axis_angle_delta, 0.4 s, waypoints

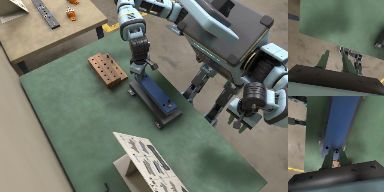R 470 -143 130, -1 0 -100, 92 39 -1, 20. L 371 333 173, 0 1 -100, 0 -100 -1, 42. Base. Camera 916 437 1028, -35 -44 -82, -76 65 -3

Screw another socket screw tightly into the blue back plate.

right position: 0.0 -0.1 -0.1; rotation: 0.00 0.00 1.00 55.2; gripper: 2.5
left position: 0.0 0.0 0.0
